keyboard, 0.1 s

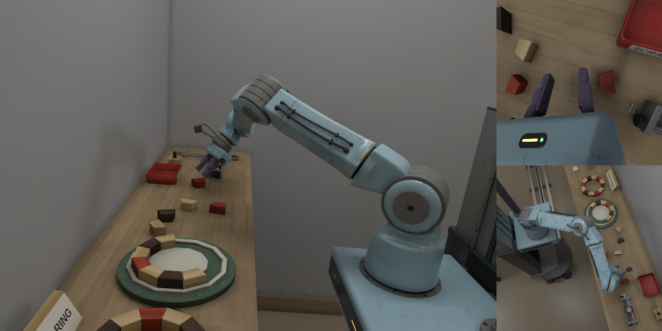R -123 383 1188, -62 72 -32, -47 0 88, 40. Camera 1315, 2 29 96, 100 -8 0

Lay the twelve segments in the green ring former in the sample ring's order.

> d1 f3 w16
